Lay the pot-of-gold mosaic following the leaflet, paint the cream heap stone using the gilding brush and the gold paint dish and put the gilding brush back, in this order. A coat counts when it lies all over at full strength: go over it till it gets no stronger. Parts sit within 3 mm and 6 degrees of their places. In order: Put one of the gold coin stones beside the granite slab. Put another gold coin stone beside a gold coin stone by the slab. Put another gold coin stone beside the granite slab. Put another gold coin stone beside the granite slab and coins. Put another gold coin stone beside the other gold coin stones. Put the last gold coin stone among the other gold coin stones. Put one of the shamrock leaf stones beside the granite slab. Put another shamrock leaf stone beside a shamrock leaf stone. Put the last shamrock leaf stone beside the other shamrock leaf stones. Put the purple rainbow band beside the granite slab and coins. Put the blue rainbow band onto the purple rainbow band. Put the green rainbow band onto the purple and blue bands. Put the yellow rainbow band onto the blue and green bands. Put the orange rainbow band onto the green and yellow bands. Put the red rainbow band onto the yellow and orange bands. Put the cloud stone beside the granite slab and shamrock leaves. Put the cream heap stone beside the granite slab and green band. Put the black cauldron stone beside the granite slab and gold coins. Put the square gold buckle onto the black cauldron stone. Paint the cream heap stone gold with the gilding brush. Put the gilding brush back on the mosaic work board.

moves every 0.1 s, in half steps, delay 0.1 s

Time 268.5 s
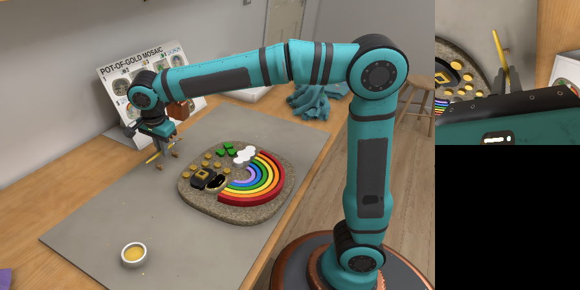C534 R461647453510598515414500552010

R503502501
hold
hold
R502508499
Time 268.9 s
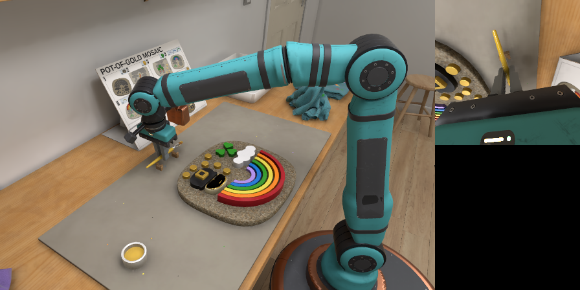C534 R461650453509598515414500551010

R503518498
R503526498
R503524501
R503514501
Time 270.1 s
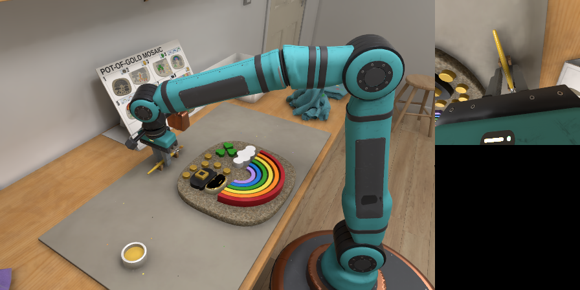C534 R461655452510598516414500551024

R502448499
R502412499
R502392499
R503396501
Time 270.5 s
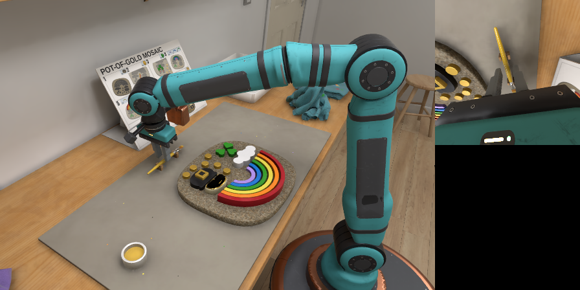C534 R461648452510598516414500551024

R503416501
R503452501
hold
hold
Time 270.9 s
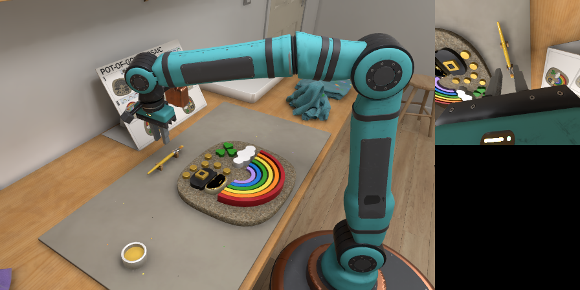C534 R461633453509598516414500551024

hold
R503496498
hold
hold
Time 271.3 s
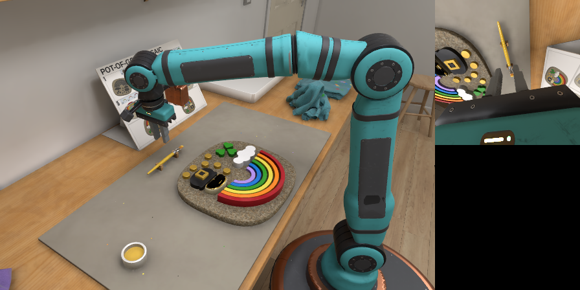C534 R461633453510598516414500551024

hold
hold
hold
hold
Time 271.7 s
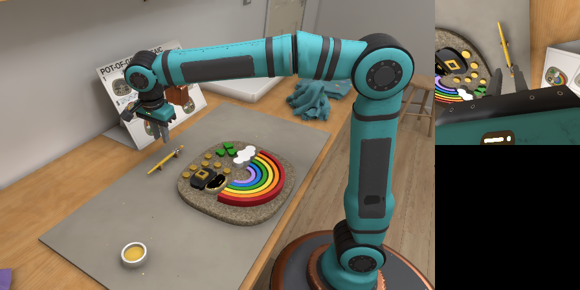C534 R461632452510598516414500551024

hold
hold
hold
hold
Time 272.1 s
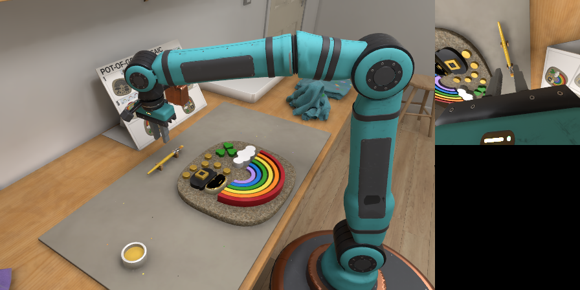C534 R461632452510598516414500551024

hold
hold
hold
hold
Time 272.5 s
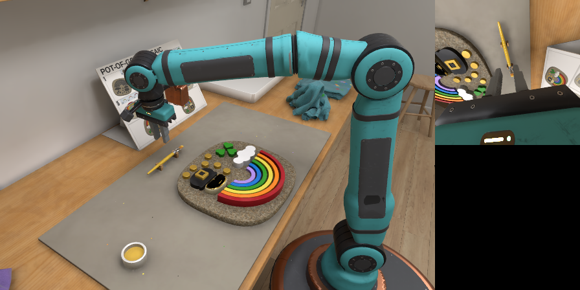C534 R461632452510598516414500551024

done
